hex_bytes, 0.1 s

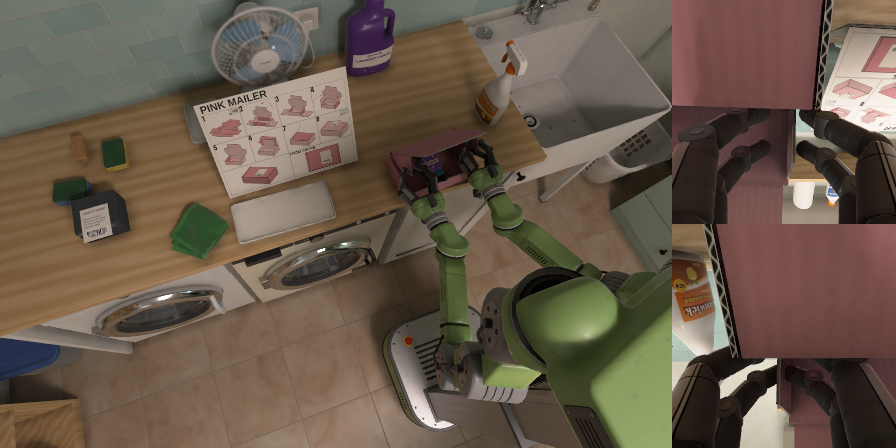R 420 1012 650, -29 2 96, -96 -3 -29, 0, tips 19 -10 144, 18 3 144, -18 6 144, -18 -6 145. L 237 1010 557, -36 2 93, -93 2 -36, 24, tips 19 20 146, 18 -20 147, -18 -19 146, -18 20 146. Base. Camera 2021, 2 93 36, 100 -2 0

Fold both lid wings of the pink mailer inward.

800800800800800800FFF8008008008008008008008008008008008007F481C75F7E182181CC2080083D7FC8007CF8008007CF7FF800832800800800800
